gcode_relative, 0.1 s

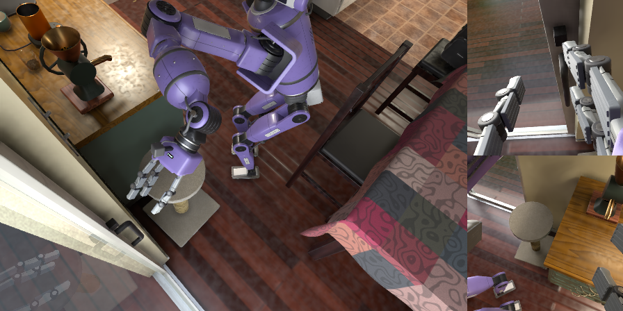R 375 -77 1404, 29 70 -65, 85 -50 -16, 128. L 422 713 1219, 52 63 -57, 77 -63 0, 52. Camera 274 939 1910, -8 -46 -88, -100 0 10

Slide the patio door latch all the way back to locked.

T1 G91 G1 X0.0 Y-0.1 Z0.0
T2 G91 G1 X-14.5 Y-12.6 Z4.3 A-1.2 B0.9 C0.0 S91.9
